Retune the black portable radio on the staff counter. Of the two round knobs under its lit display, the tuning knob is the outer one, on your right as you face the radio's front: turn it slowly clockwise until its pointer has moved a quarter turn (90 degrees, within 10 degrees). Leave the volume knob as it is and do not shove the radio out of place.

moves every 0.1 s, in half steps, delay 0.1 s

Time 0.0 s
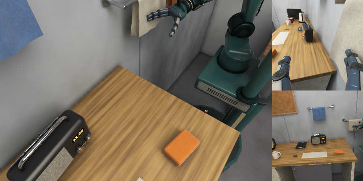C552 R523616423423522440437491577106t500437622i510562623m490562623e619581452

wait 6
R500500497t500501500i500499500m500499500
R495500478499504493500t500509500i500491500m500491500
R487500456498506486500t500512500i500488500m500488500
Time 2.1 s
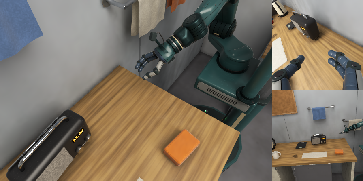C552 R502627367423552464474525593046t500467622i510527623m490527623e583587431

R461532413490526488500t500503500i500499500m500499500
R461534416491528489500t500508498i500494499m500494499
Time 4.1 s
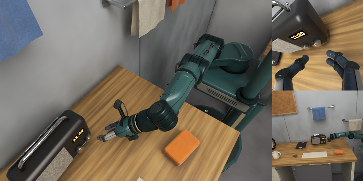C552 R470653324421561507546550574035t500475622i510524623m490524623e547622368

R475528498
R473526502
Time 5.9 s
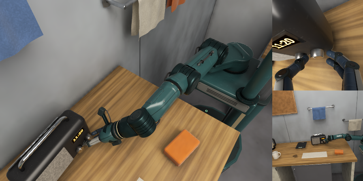C552 R457664325421561507545550574035t500475622i510524623m490524623e540630364

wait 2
R504498502t500501500
R503496500t500505499i500497499m500497499
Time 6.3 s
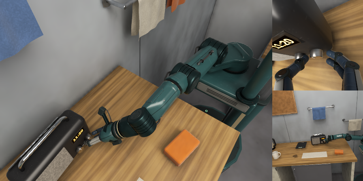C552 R457664325421561507545550574035t500475622i510524623m490524623e540630365

Rt500503500i500497500m500497500
Rt500510500i500489500m500489500
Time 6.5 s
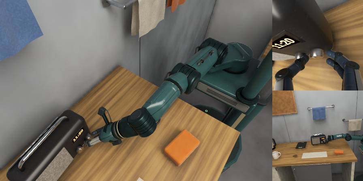C552 R457663325421561507545550574034t500476622i510524623m490524623e540630364

Rt500510501i500490501m500490501
Rt500510500i500489500m500489500
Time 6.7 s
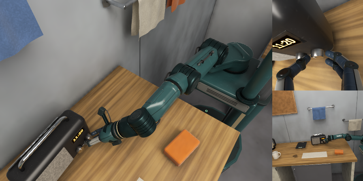C552 R457663324421561507545550574027t500479622i510521623m490521623e540630364

Rt500504498i500498499m500499499
Rt500511494i500492496m500496497
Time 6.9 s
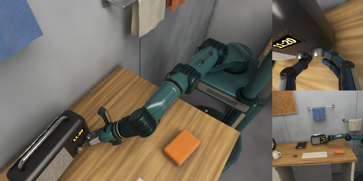C552 R457663324421561506545550574019t500482623i510518624m490514623e541630364

Rt500517491i500487494m500493496
hold
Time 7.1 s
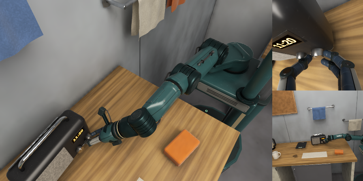C552 R457663324421561507545550574019t500482622i510517623m490513622e540630364

R504500505496500501500t500519492i500484494m500492497
R504502507491500505500t500518493
